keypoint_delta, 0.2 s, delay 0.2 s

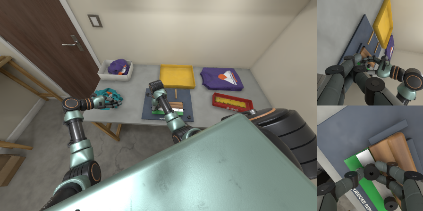R -14 694 416, 0 100 0, 47 0 88, 15, tips 0 -16 144, 12 16 146, -12 15 146. L -252 546 386, 69 50 52, 40 -87 30, 0, tips 0 -28 139, 12 -23 155, -12 -19 153. Base. Camera 1554, 0 85 53, 100 0 0

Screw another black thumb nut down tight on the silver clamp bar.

R498499502497500527504500471t500525487i500478490m500480491 L500500500t500494495i500506499m500505498 B500500500
